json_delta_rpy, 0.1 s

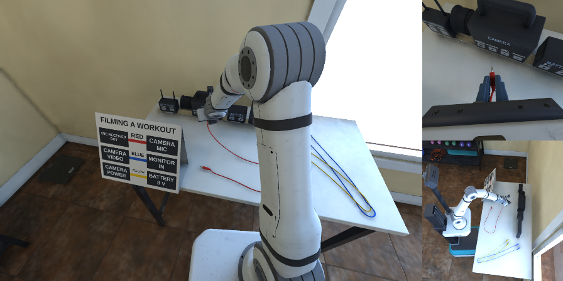R 637 212 961, 59 20 -78, 32 -95 0, 9. Base. Camera 2 155 1520, 66 4 -75, 6 -100 0

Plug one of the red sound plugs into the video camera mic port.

{"arm": {"position": {"x": 9.6, "y": 0.4, "z": -1.4}, "rotation": {"roll": -0.2, "pitch": -1.2, "yaw": -4.8}, "grip": 0.00}}
